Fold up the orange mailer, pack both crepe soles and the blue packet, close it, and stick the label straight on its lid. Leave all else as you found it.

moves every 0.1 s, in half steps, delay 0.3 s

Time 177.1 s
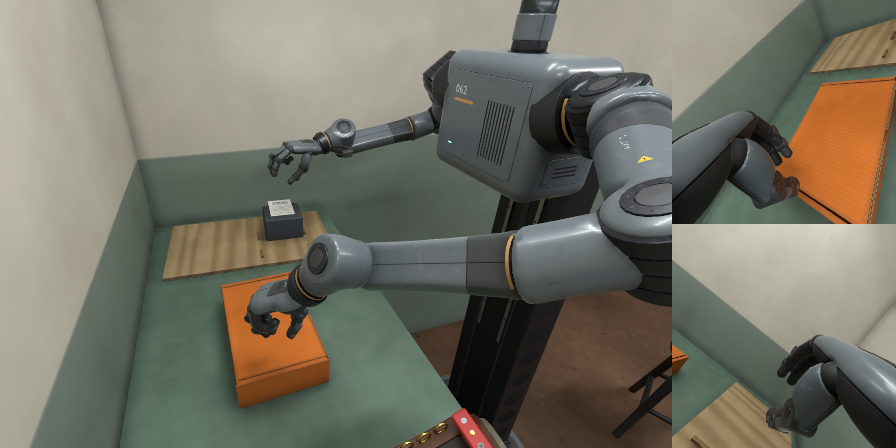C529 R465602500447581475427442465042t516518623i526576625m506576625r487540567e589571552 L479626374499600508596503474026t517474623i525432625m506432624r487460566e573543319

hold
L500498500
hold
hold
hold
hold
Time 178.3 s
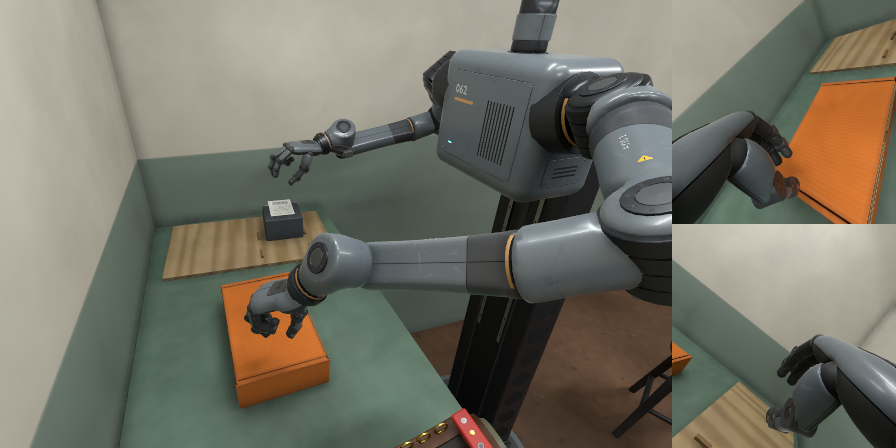C529 R466603500449582474427442464042t516518623i526576625m506576625r487540567e589571552 L479626374499600508596503474026t517474623i525432625m506432624r487460566e573543319

R520520505495486493500e504490506
R521520506494486495500e504488506
R521518508493486496500e504486506
R521518513489486499500e504486506
R518516518487486503500e504484506
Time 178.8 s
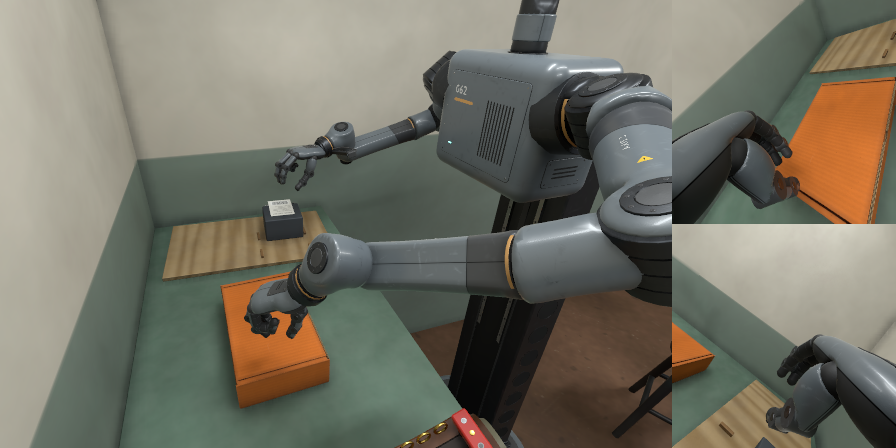C529 R472609501458584464428446457042t516518623i526576625m506576625r487540567e590568554 L479626374499600508596503474026t517474623i525432625m506432624r487460566e573543319

R515514523487490507500e504484506
R514514530487496509500e504482506
R511514537485500513500e504484506
R507512544487504516500e501484507
R505514552489510517500e501484507
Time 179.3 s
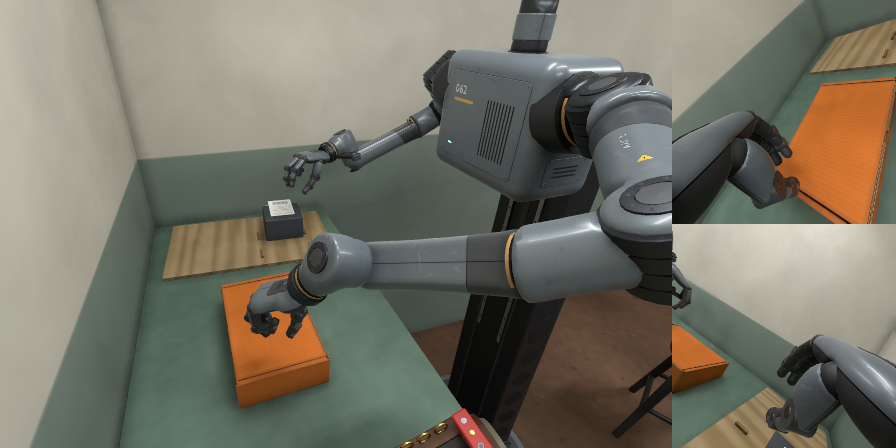C529 R476613506460577451435438456042t516518623i526576625m506576625r487540567e591563555 L478626374499600508596503474026t517474623i525432625m506432624r487460566e573543319

R504516555492516516500e504484506
R503518562496520516500e502484505
R504520564498524517500e502486505
R504522567502526514500e503488504
R507524566504526511500e503488504
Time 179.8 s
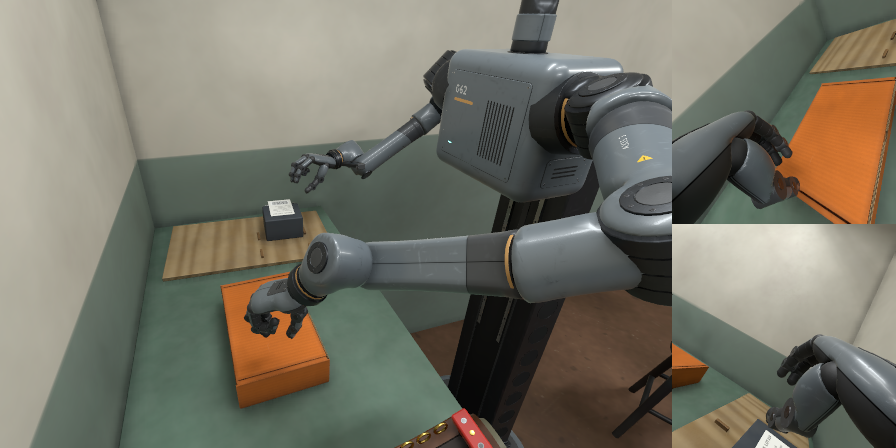C529 R477616518445566448441426468042t516518623i526576625m506576625r487540567e591560557 L478626374499600508596503474026t517474623i525432625m506432624r487460566e573543319

R509522563504526509500e503488504
R510520556507524508500e504490502
R510518547506520505500e502492501
R510514538505518503500e502494501
R506512528505514503500e502496501
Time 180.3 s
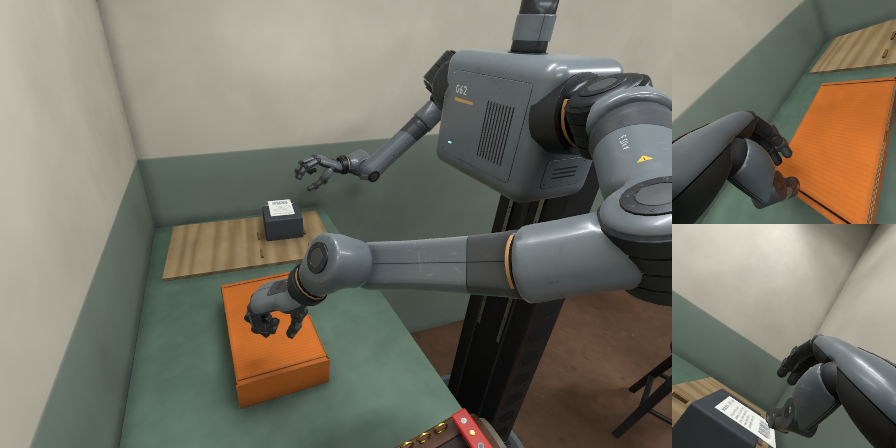C529 R479622537428559465444420480042t516518623i526576625m506576625r487540567e592556558 L479626374499600508596503474026t517474623i525432625m506432624r487460566e573543319

R504506518
R501502507
hold
hold
R501498498500502500500
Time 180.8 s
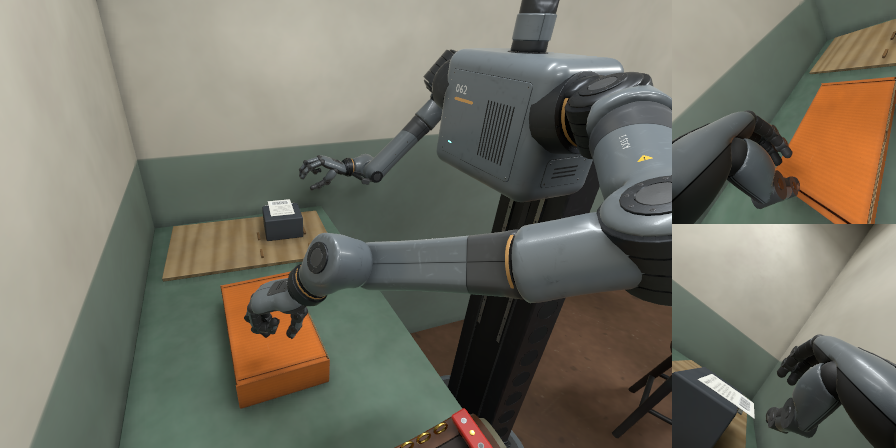C529 R480625546422559476444419483042t516518623i526576625m506576625r487540567e592555559 L479626374499600508596503474026t517474623i525432625m506432624r487460566e573543319

R500500500
R488524496499500506500
R472554493497500514500
R462566490496500518500
R459562488494500517500
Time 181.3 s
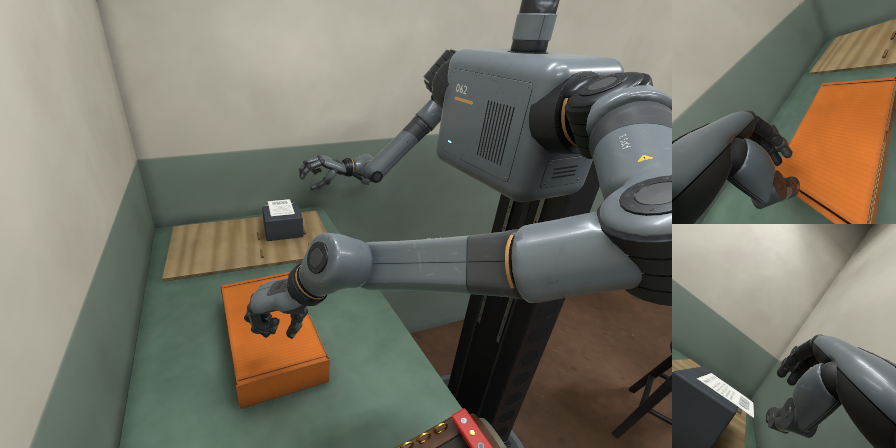C529 R480626545422558477444419484042t516518623i526576625m506576625r487540567e592555558 L479625374499600508596503474026t517474623i525432625m506432624r487460566e573543319

R458542486495500511500
R458518486
R458504486502500501500
R460502487
R470500492
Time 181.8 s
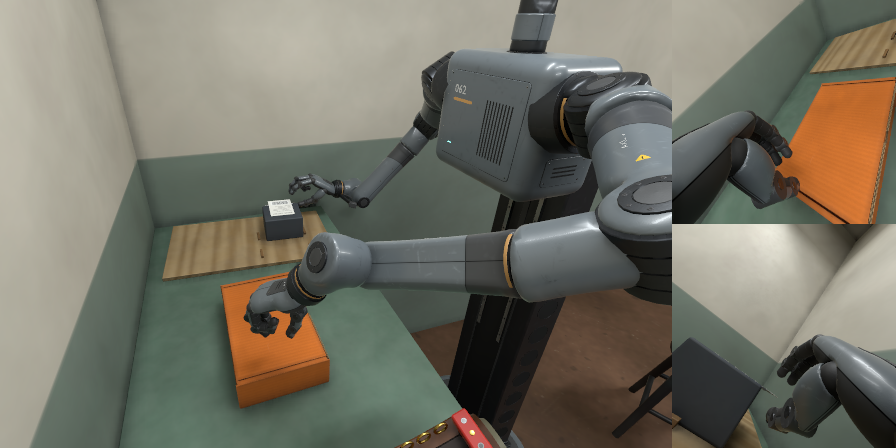C529 R469640542415546474456411487042t516518623i526576625m506576625r487540567e579575552 L478626374499600508596503474026t517474623i525432625m506432624r487460566e573543319

L500500500
hold
hold
hold
R500500500
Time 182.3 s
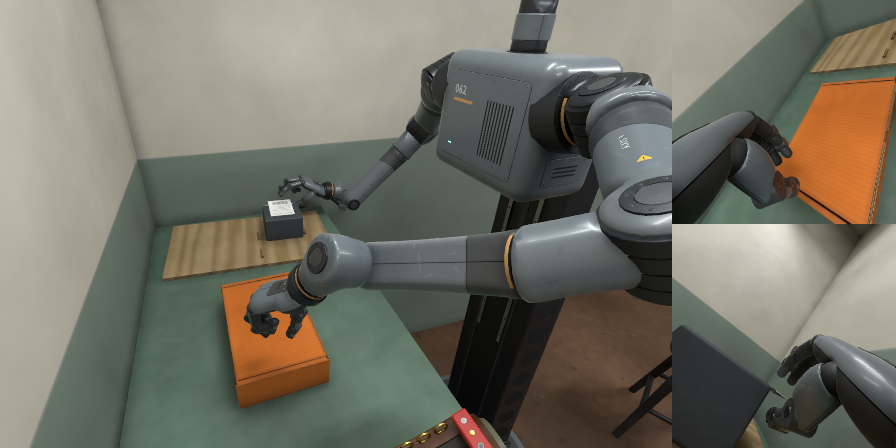C529 R461640540415546474456411486042t516518623i526576625m506576625r487540567e573578550 L478626374499600508596503474026t517474623i525432625m506432624r487460566e573543319

Rt500504500i500496500m500495500
hold
R501498498t500504500i500495500m500495500
R501498498t500503500i500496500m500495500
Rt500503500i500496500m500495500
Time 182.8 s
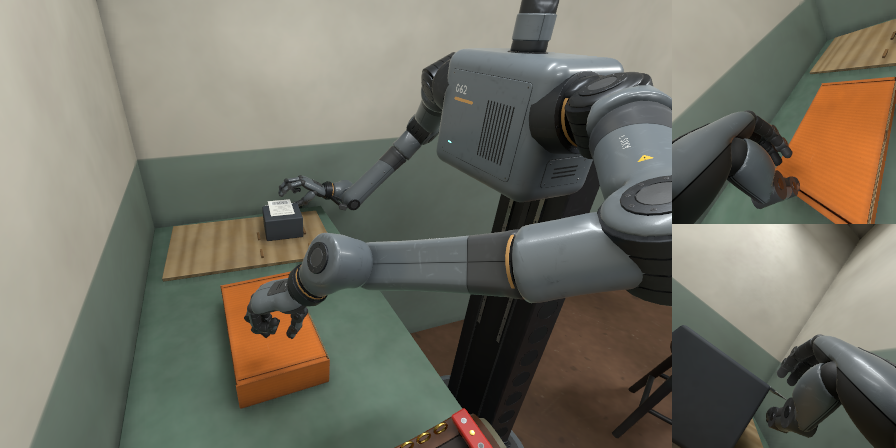C529 R462640540415546474456411486038t516519623i526574625m506574625r487540567e574578550 L479626374499600508596503474026t517474623i525432625m506432624r487460566e573543319

Rt500503500i500496500m500495500
Rt500503500i500496500m500495500
Rt500503500i500496500m500495500
Rt500503500i500496500m500495500
Rt500504500i500495500m500494500
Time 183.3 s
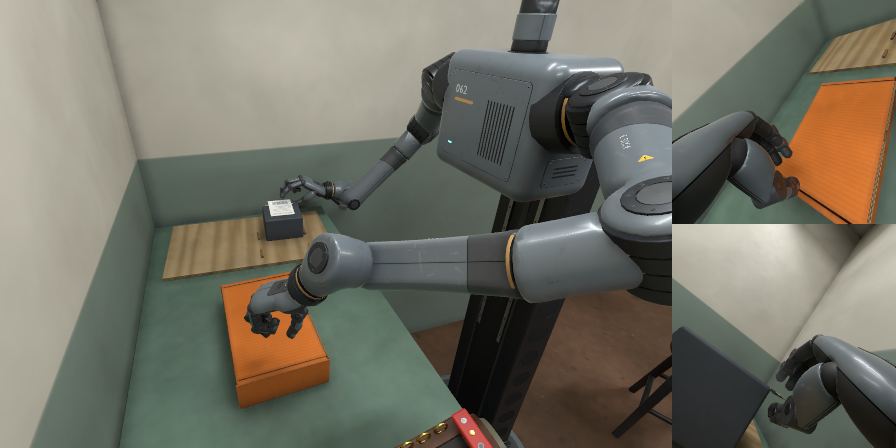C529 R462640539415546474456411486026t517524623i525567625m506565625r487540567e574578550 L479626374499600508596503474026t517474623i525432625m506432624r487460566e573543319

Rt500504500i500495500m500494500
Rt500504500i500495500m500494500
Rt500504500i500495500m500494500
Rt500504500i500495500m500494499
Rt500504500i500495500
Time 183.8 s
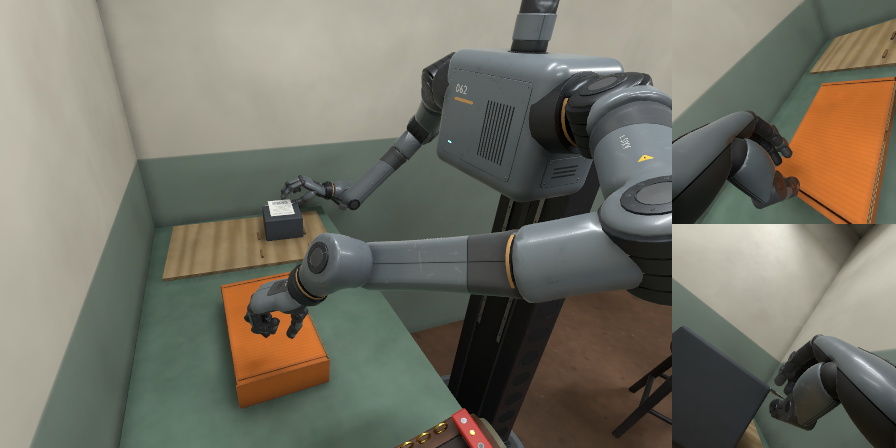C529 R462640539415546474456411486014t517529623i525561625m506558625r487540567e574578550 L479626374499600508596503474026t517474623i525432625m506432624r487460566e573543319

Rt500504500i500495500m500498500
Rt500504500i500495500
Rt500504500
Rt500505500
Rt500505500
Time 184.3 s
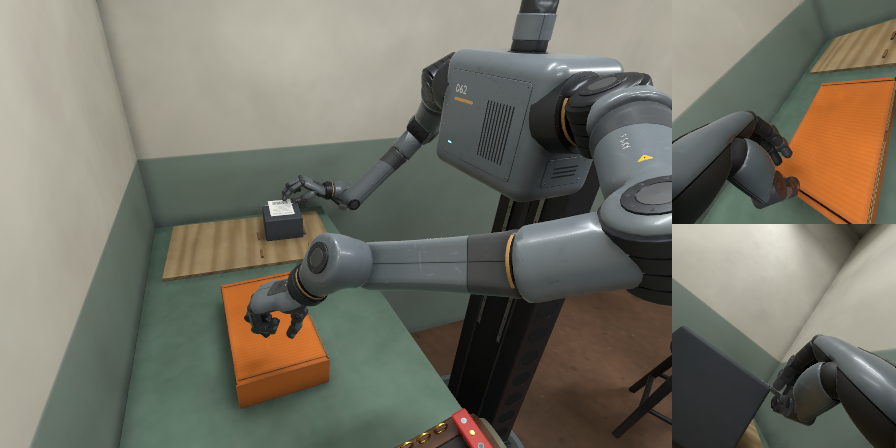C529 R462640539415546474456411486001t517535623i524553625m506551625r487540567e574578550 L479626374499600508596503474026t517474623i525432625m506432624r487460566e573543319

Rt500505500
Rt501508497i499494498m500494497r500500499
Rt502518492i499488495m500489494r500500497
Rt504528487i499482492m500484491
Rr500500497
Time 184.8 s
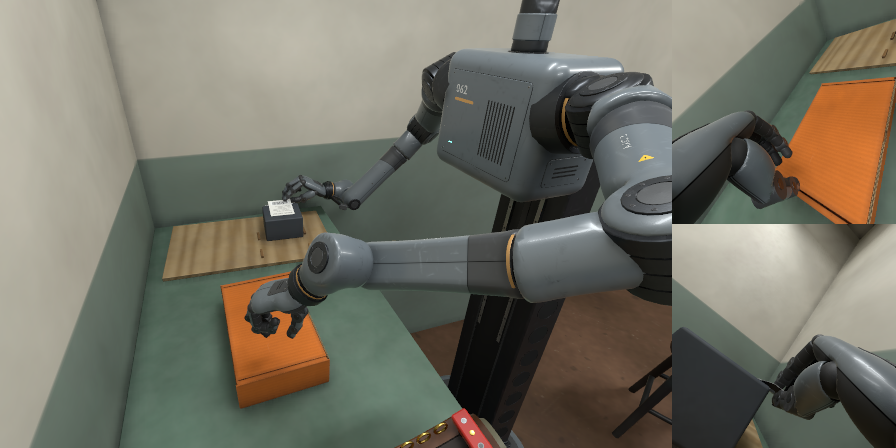C529 R462640539415546475456411486000t517538624i524553625m506552625r487540567e574578550 L479625374499600508596503474026t517474623i525432625m506432624r487460566e573543319

Rr500500497
R501500498r500500497
Rr500500497
Rt504526487r500500497
R502500496
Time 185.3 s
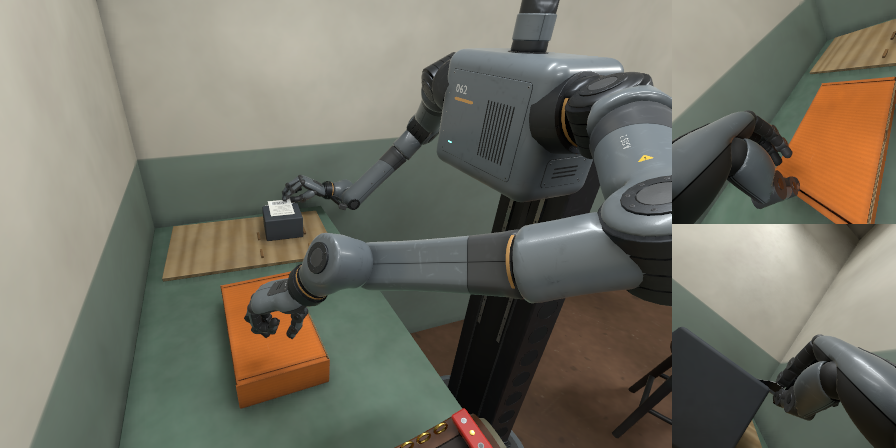C529 R462639539415546475456411486000t516540623i524551625m506550624r487540562e574578550 L479626374499600508596503474026t517474623i525432625m506432624r487460566e573543319

Rr500501497
hold
hold
Rr500501499
hold
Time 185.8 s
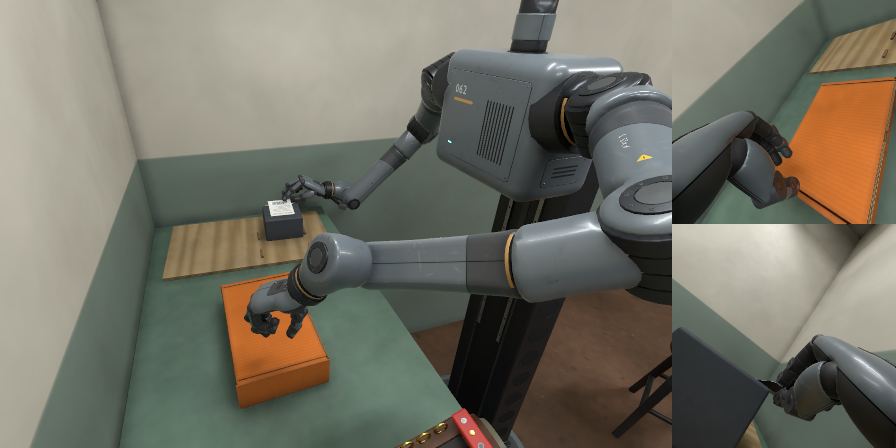C529 R461639539415546475456411486000t516540623i524551625m506550624r487541558e574578550 L479626374499600508596503474026t517474623i525432625m506432624r487460566e573543319

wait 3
R504484493
R506470487e515478514
R507462481
R507458477
R508454470
R511450465
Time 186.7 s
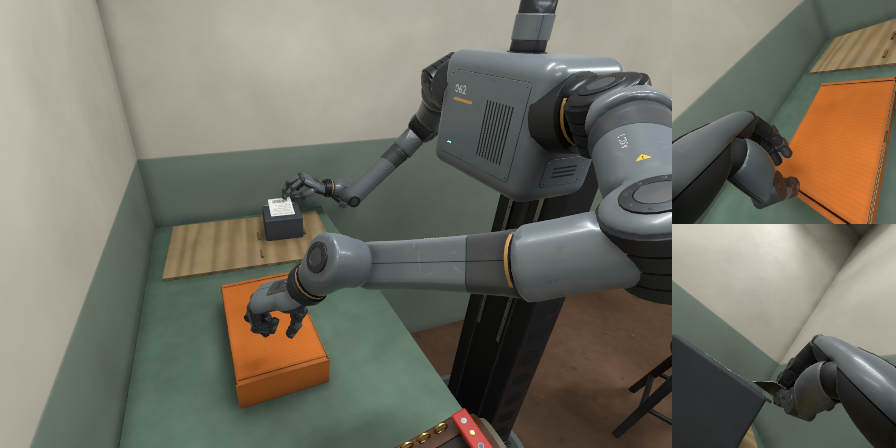C529 R462636538415546475456411487000t516540623i524551625m506550624r487542557e576576552 L478626374499600508596503474026t517474623i525432625m506432624r487460566e573543319

R515442452
R520440434
R519458413500498500500
R513480399
R506496394499496502500e516538468
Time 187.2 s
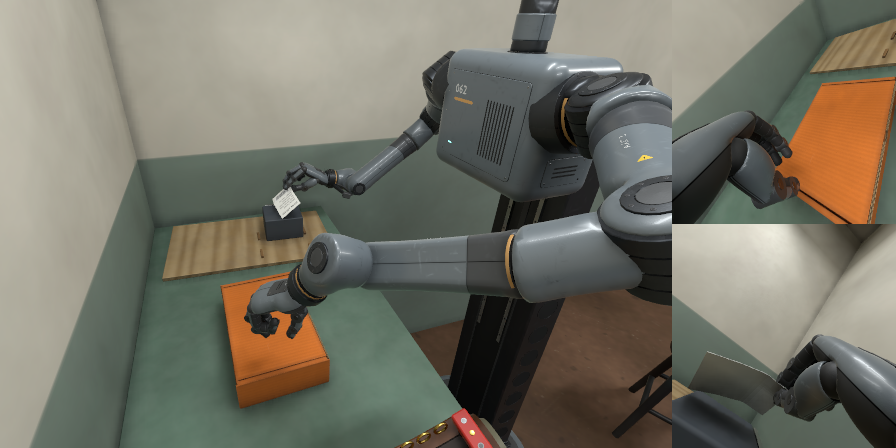C529 R465621527415546475456411486000t516540623i524551625m506550624r487542557e589570553 L479626374499600508596503474026t517474623i525432625m506432624r487460566e573543319

R505500393e509542464
R504502394498496499500
R505500395
R509500393500496500500
R509500393
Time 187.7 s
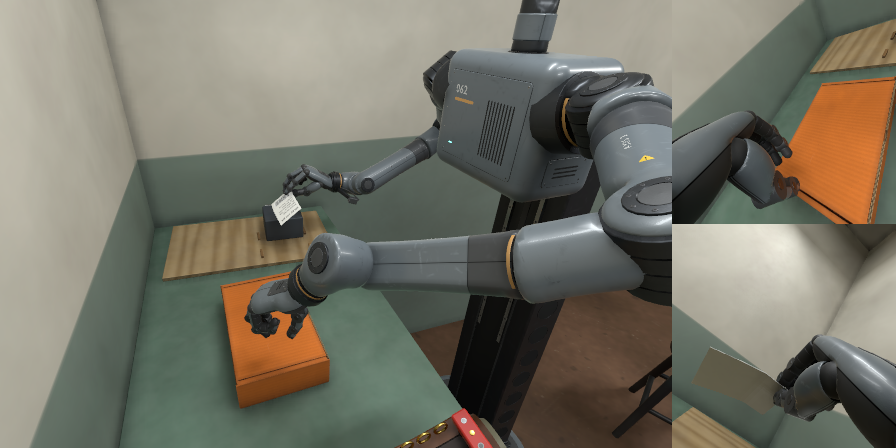C529 R468617502415545473457411486000t516540623i524551625m506550624r487542557e594578545 L479626374499600508596503474026t517474623i525432625m506432624r487460566e573543319

R506500394500496500500
R504500394
R505502395500496500500e501536431
R505500395e498530432
R506500394500496500500e499526426
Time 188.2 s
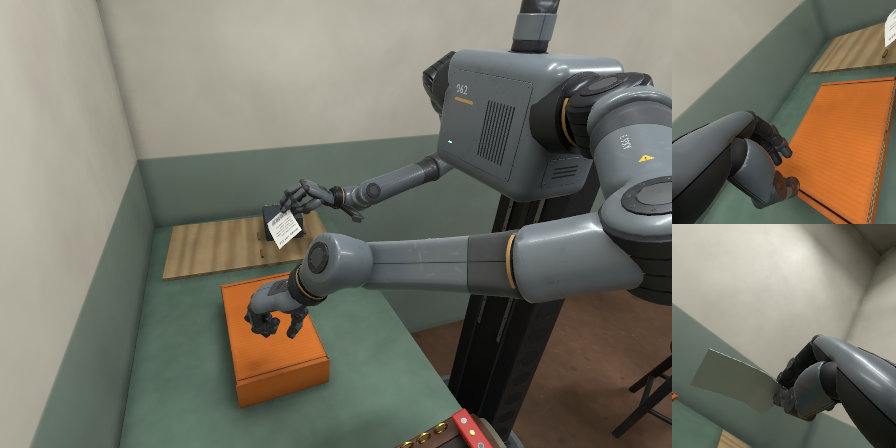C529 R470617470416546471457411485000t516540623i524551625m506550624r487542557e598594522 L479626374499600508596503474026t517474623i525432625m506432624r487460566e573543319

R506500394
R506502394500496500500
R506502394
R505500395e484512443
R507500396500496500500e471512461
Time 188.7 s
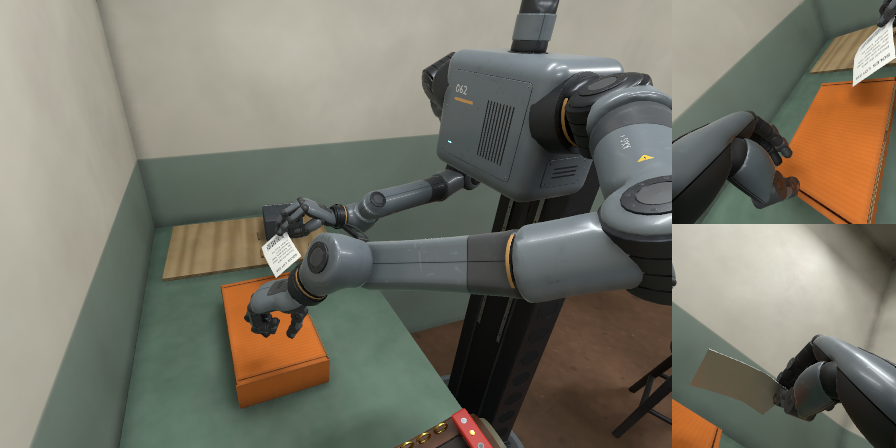C529 R471617443416545469458411484000t516540623i524551625m506550624r487542557e598600505 L479625374499600508596503474026t517474623i525432625m506432624r487460566e573543319

R507502396e462514468
R505502404e458514472
R504500439e472508484
hold
hold
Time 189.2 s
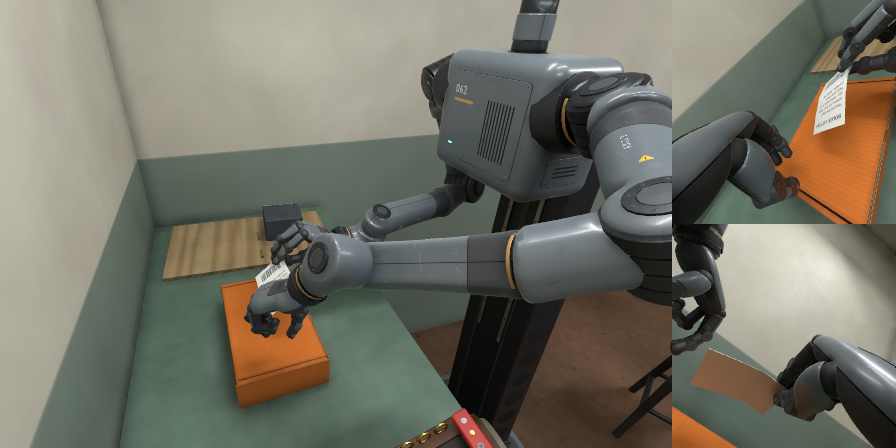C529 R473617411417545467459411483000t516540623i524551625m506550624r487542557e589605489 L479626374499600508596503474026t517474623i525432625m506432624r487460566e573543319

R500500504500498500500
hold
R496502503498500499500
R484516519493506496500t505526488r500501499e476508521
R470530534488512496500e451512540
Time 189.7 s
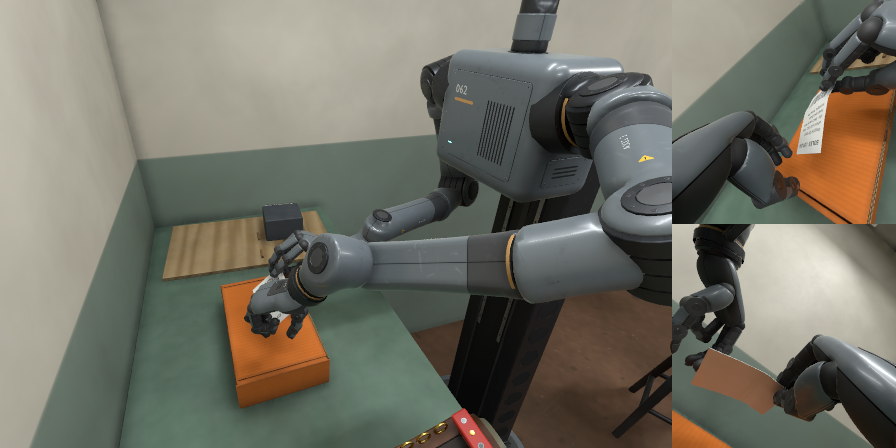C529 R473617406417545467458411482000t516540623i524551625m506550624r487542557e588605488 L479625374499600508596503474026t517474623i525432625m506432624r487460566e573543319

R470540534488512496500e445510539
R479542528490512497500e451506531
R488542519493510496500e456504525
R495538511495506497500e462502519
R499524502e479500510
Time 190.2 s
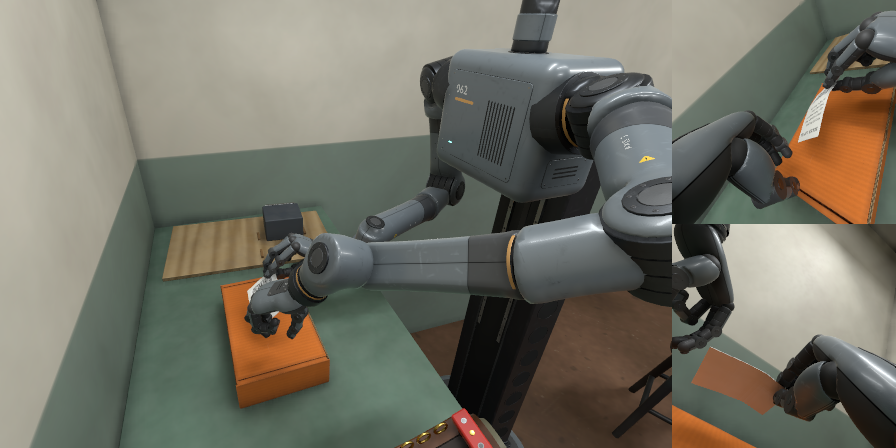C529 R468624412416545469455411493000t517540623i524551625m506550624r486543556e576607497 L479626374499600508596503474026t517474623i525432625m506432624r487460566e573543319

hold
R502500501
hold
hold
R500500500
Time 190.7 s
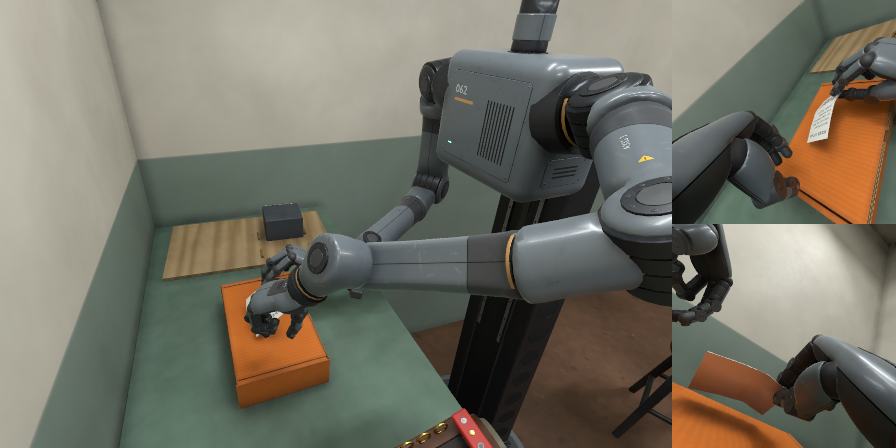C529 R466631414416545471454411498000t517540623i524551625m506550624r486543556e571608499 L479626373499600508596503474026t517474623i525432625m506432624r487460566e573543319

R500506500498502499500 L498502508
R503518499496504498500e487500500 L496506522497500496500
R503522499e483500503 L495508533495500493500
R502518501e490500502 L492508538495500493500
R502512501500498500500 L492508538495500493500
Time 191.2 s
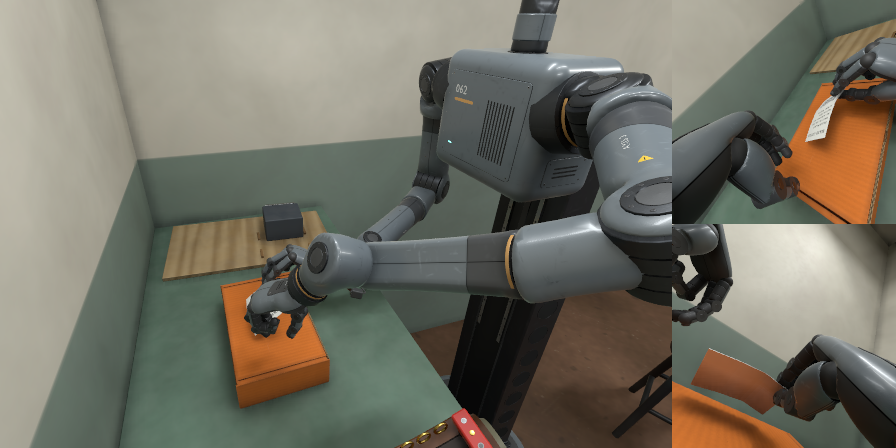C529 R467632414416545471453412499000t517540623i524551625m506550624r486543556e570608499 L478626375500600508596502474026t517474623i525432625m506432624r487460566e572544320

R504510502505496503500 L494510535496500494500
R508512502510492503500 L494510535496500496500
R510514503513490504500 L494508535494500495500
R509514504511490505500 L493508537495502493500
R507516504507492504500 L493508537495502493500
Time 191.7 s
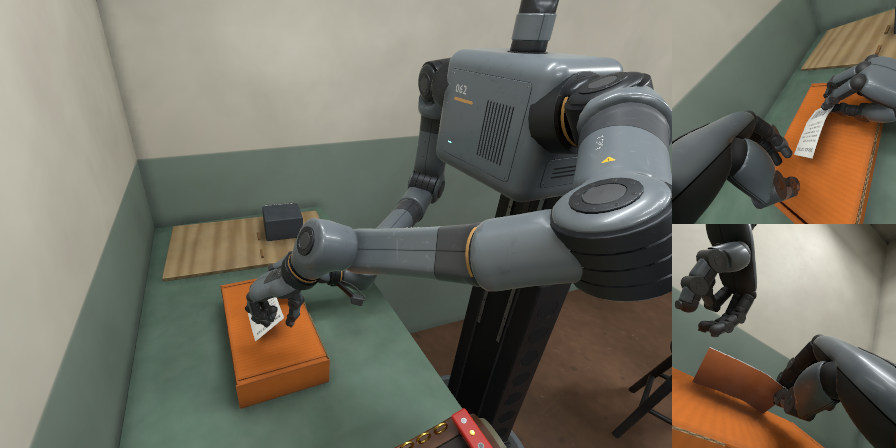C529 R467636414416545471454411498000t517540623i524551625m506550624r486543556e568607500 L477628384506600504596495474026t517474623i525432625m506432624r487460566e565546324

R505514503506496501500 L493508537496500494500
R504512500 L494508535496500496500
R504508500 L496506527496500496500
L498504513
hold
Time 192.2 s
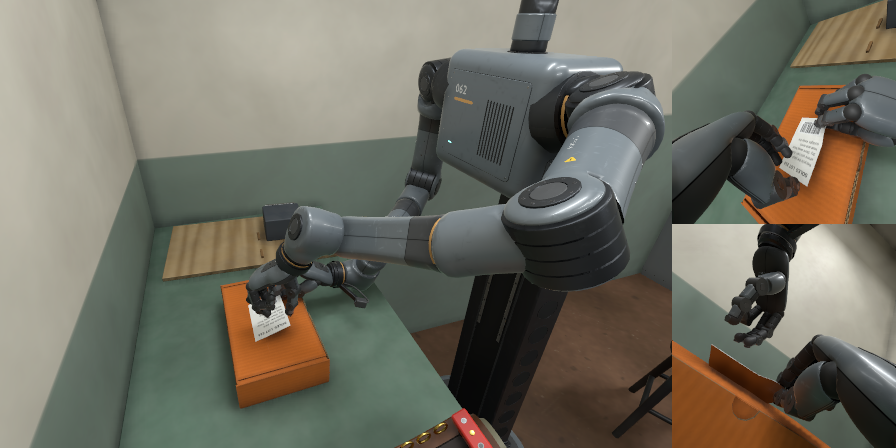C529 R470640415416545469457411486000t517540623i524551625m506550624r486543556e567607504 L475631394513599498596487473026t517474623i525432625m506432624r487460566e555549331

R500500500
hold
L502514501
L503538499e499516506
L503550499e497522510
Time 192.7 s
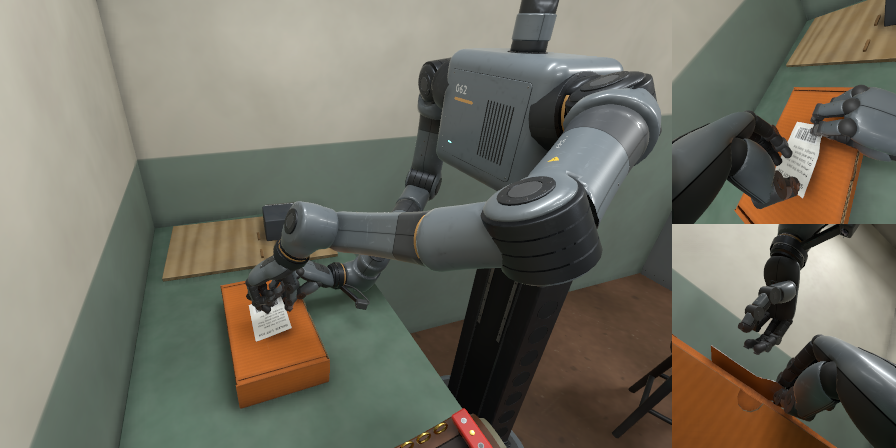C529 R470641415416545469457411486000t517540623i524551625m506550624r486543556e567607504 L475632397514599497595485474026t517474623i525432625m506432624r487460566e553549333

L499540497
L500528500
L502524501
L503520499
hold
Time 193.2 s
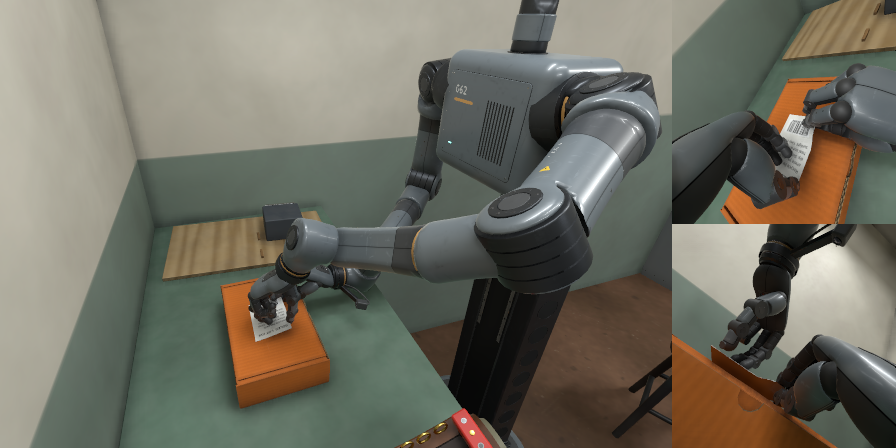C529 R470641415416545469457411486000t517540623i524551625m506550624r486543556e567607504 L475640397514599497595485474026t517474623i525432625m506432624r487460566e553554335

hold
R498492499t503520492i499488495m500489494 L504512497i500497501
R499484502t501507498i500496498m500496498
R502486510t500499500i500501500m500501500 Li500496501
R502494519i500502500 Li500495501
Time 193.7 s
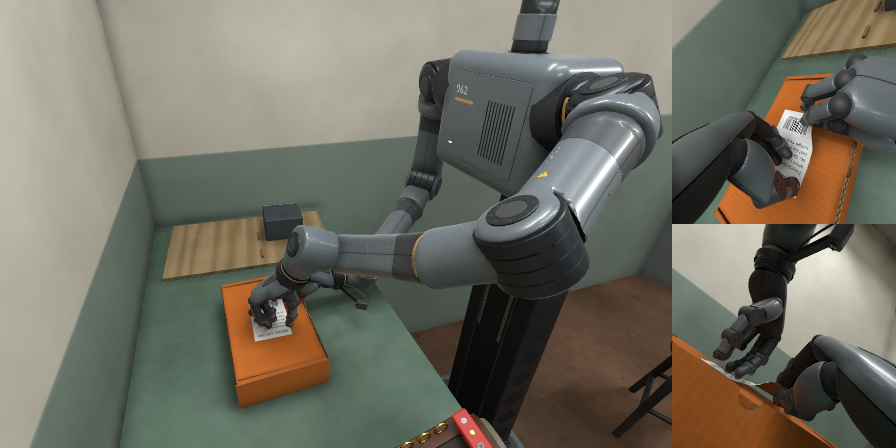C529 R470641415416545469457411486000t517540623i524550624m506550624r486543556e567607504 L474643397513599497596487473025t517474623i525434624m506432624r487460566e553556335

R504498529t499499499i500503500m500503500
R504498533t498499499i500503500m500503500 Li501494502
R504498533t498495499i501508500m500508500r500499502
R504500531t497492499i501510500m500510500r500499505 Li500495502
R504500524t496492499m500509500r500499506
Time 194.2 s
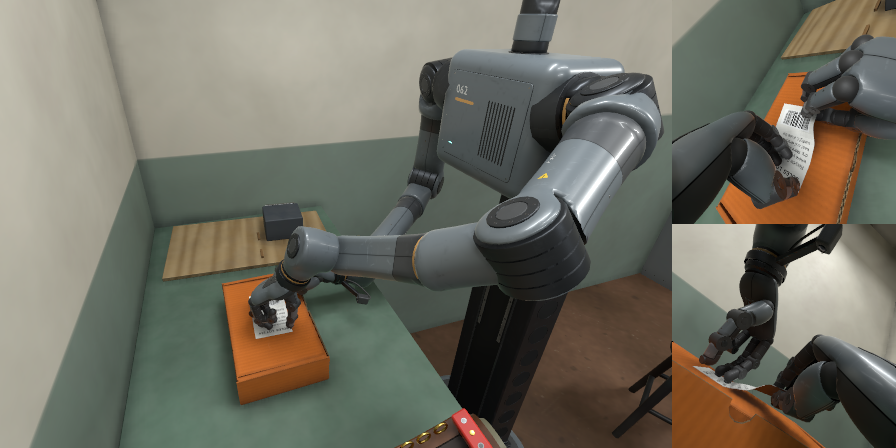C529 R471638418417545469457411486000t519537623i524551624m506551624r486543556e569607506 L475643397513599497595487473025t517474623i525433624m506432624r487460566e553556335

Rt496493500r500499505
Rt496496500r500499505
Rt496498500r500499504
Rt496500500r500499504 Li500495500
R496502507t496501500
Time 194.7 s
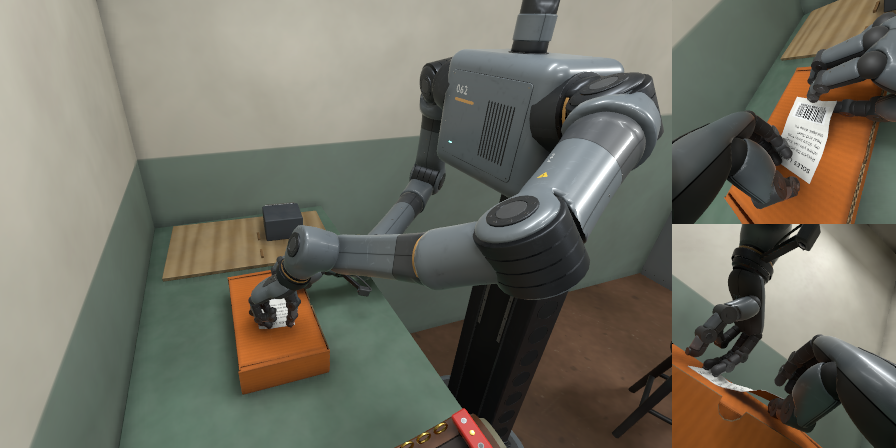C529 R472638423416545469457411486020t518526623i525562624m506562624r487542562e571606511 L475643397513599497595487473026t517474623i525432625m506432624r487460566e553556335

R494502513t497502500
R495502515t497503500
R494502517t496504500
R493502519e492494516
R493502519t495503499e492494516
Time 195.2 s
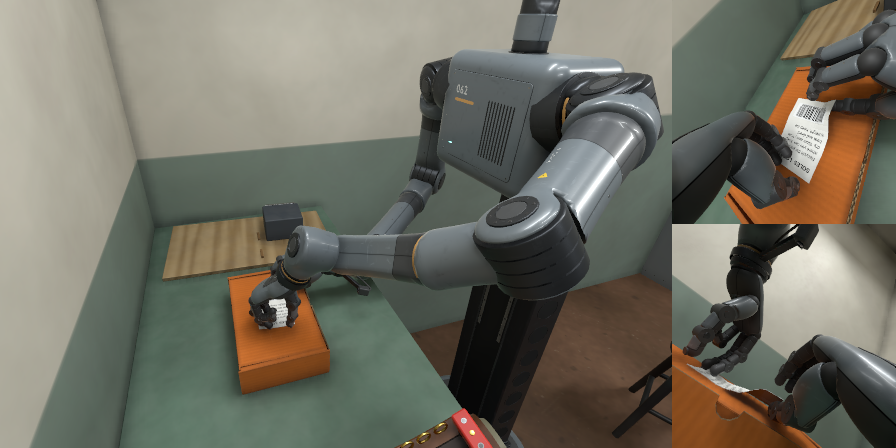C529 R471638424416545469457411486022t517525624i525562624m506563624r487540567e571605511 L475643397513599497595487473026t517474623i525432624m506432624r487460566e553556335

Rt496503499e498498508 Li500498501
hold
Li500499501
Rt500501500
Rt503501500 Li500500501
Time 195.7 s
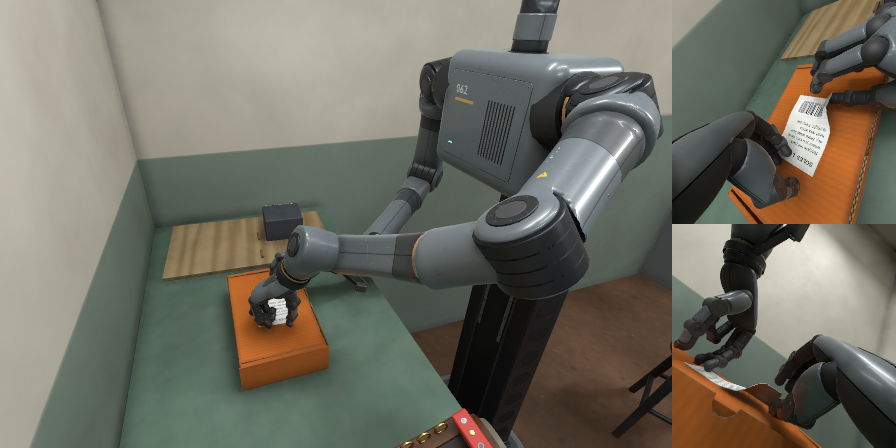C529 R470638427417545468457411486018t517528624i525562624m506563624r487540567e570605514 L475643397513599497595487473027t517474623i526430625m506432624r487460566e553556335

hold
R499504497
R498504495
hold
Li500500499
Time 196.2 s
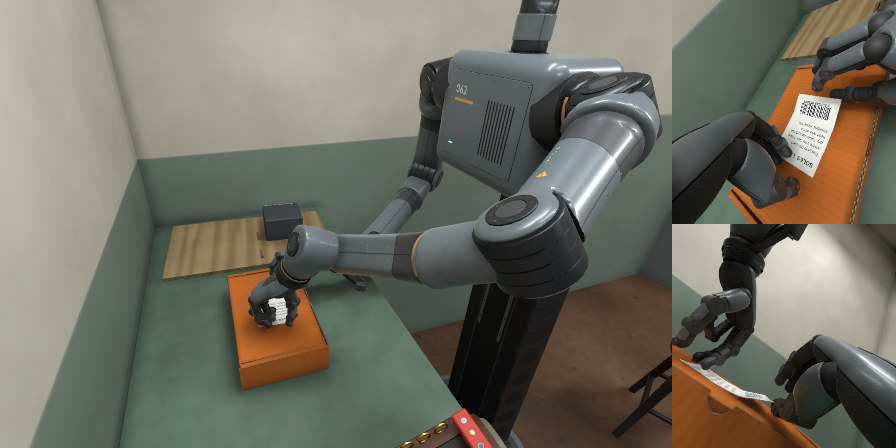C529 R470638428416545469457411486016t516530623i525562624m506563624r487540567e570605514 L474643397513599497595487473026t517474623i526431625m506432624r487460566e553556335

hold
hold
R513494527504488491500 Li500501500
R524486555511476483500
R520492564511476483500 Li500501501
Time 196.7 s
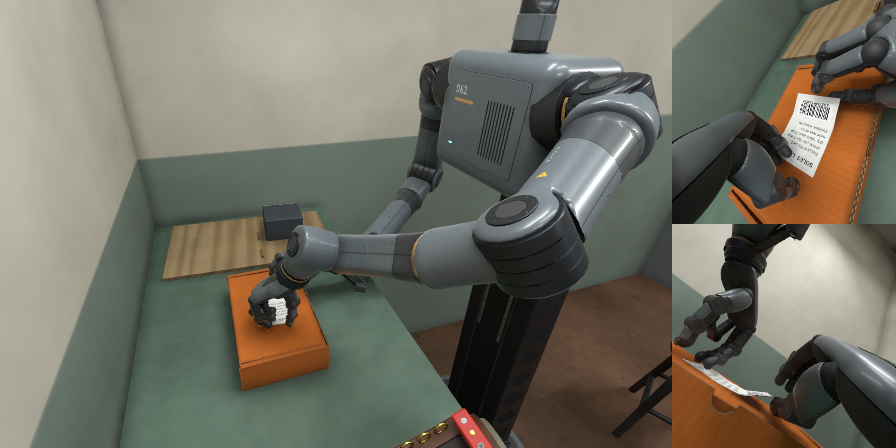C529 R470638427416545469457411486016t516530623i525562624m506563624r487540567e570605513 L474643397513599497595487473027t517474623i526431625m506432624r487460566e553556335

R503504557506484487500 L505510498
R494518535503492495500 L507510508499502497500
R495526511 L510510521
R497518501 L510508530499504497500
L506506537
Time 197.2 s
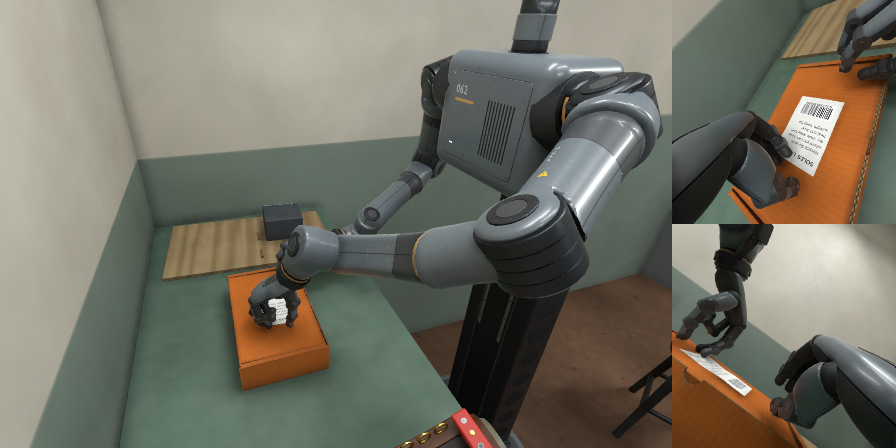C529 R474638439428557460450418473016t517530623i525562624m506563624r487540567e575598528 L475643397513599497596487474026t517474623i526431625m506432624r487460566e553556335

Rt500498501 L498506544i500497501
R500504500t500497501 L490504547i500496501
Rt500496501 L485504544i500495501
L486506542i501493501e475504532
Rt500495501 L487506543i501492501
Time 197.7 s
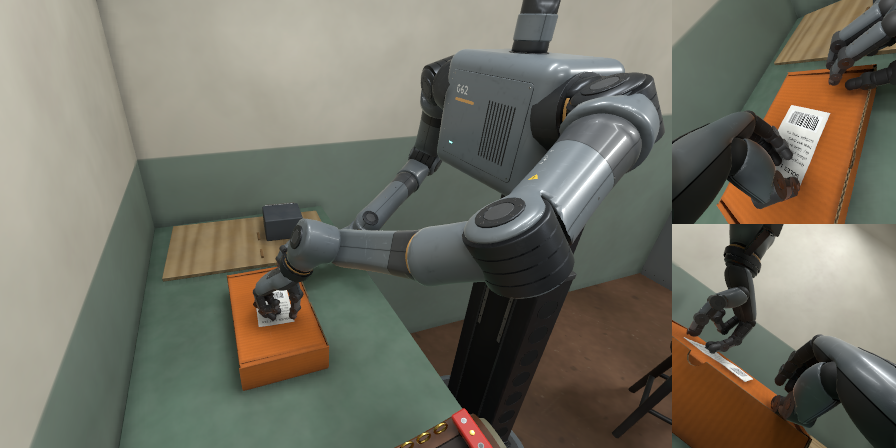C529 R473641441428557460450418472013t517533623i525562624m506563624r487540567e573597530 L475643405513599496595486472024t517474623i525435624m506432624r487460566e551558339

L487504545i501492501
Rt500494501 L485504544m500499501
L487498540i501493501
Rt500493501 L493470523
R502498501 L497442501i500496501
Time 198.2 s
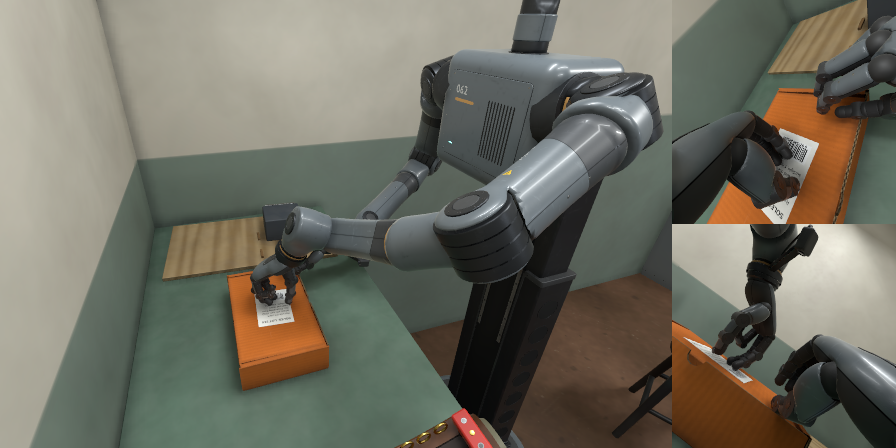C529 R473641441428557460450418472013t517533623i525562624m506563624r487540567e573597530 L471643416514599496595486471025t517474623i525434624m506432624r487460566e545559347

R503470504t500492501 L508438466501500503500i500502500e513460455
R504440509501500498500t499493501 L519452436502498505500i500505500e535466435
R501424530502498496500t499500500 L523462418503496508500e549474428
R495426549503496495500t500504499e523466543 L526470412503494508500e557478430
R488432563503494495500e490446573 L525474414503494508500e561476437
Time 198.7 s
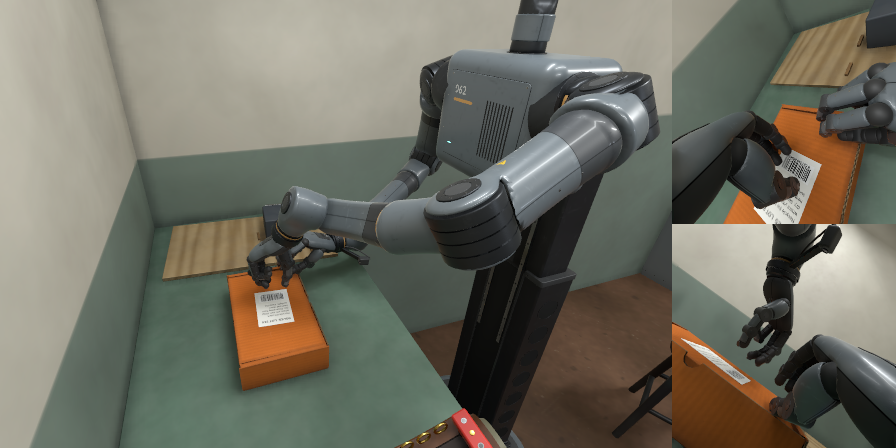C529 R473637442428557460450418472019t517527624i525562624m506563624r487540567e577596530 L471633417512599496595487472028t517474623i526428625m506432625r487460566e546553342

R485436571503492495500 L522476417503496508500e563476442
R484438572503492495500t500502500 L520476416503496508500e567474446
R486442564504494493500 L523476413503496508500e569470452
R493462537 L525474410502496510500
L526474412503496508500
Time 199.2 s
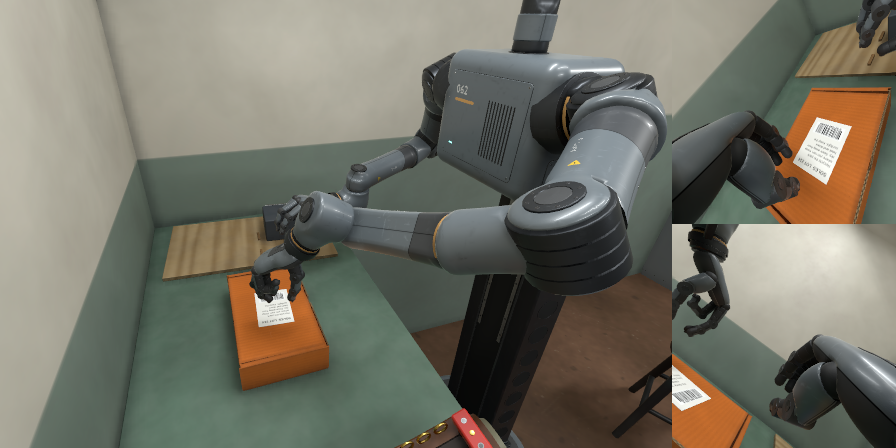C529 R472620455433561459448421468017t517530623i525562624m506563624r487540567e577584545 L476625395504600499597496476026t517474623i525432625m506432625r487460566e559548328

L526476412503494508500
L521478419501496507500
L511486452500498504500
L503496486
L500502500
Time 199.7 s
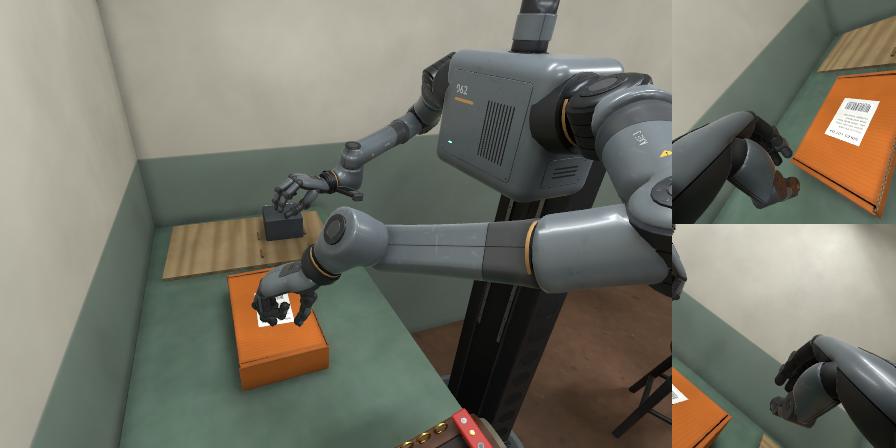C529 R470612464436564458446423465015t517531623i525562624m506563624r487540567e572572555 L484617369495600502598505481026t517474623i525432625m506432625r487460566e582539316

hold
hold
hold
R502498501
R503496504
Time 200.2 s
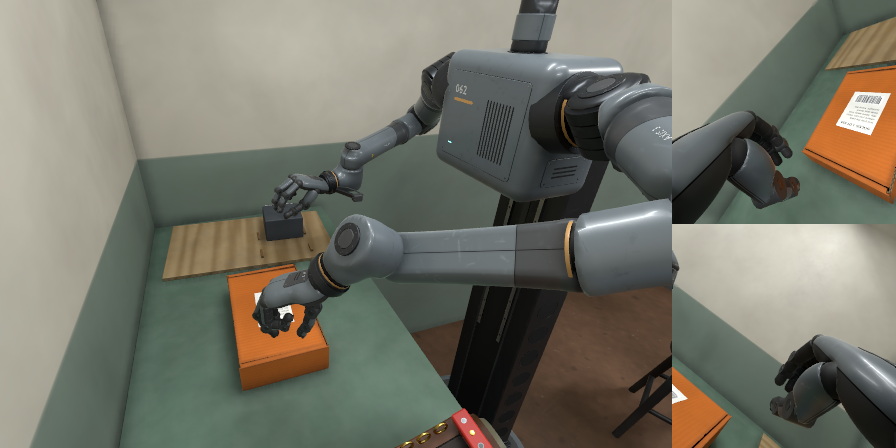C529 R470612464436564458446423465015t517531623i525562624m506563624r487540567e572572555 L484616365494600502598507481026t517474623i525432625m506432625r487460566e584538315

hold
R500500500
hold
hold
Rt500493500i501507500m500506500 Lt500506501i501494500m500495500
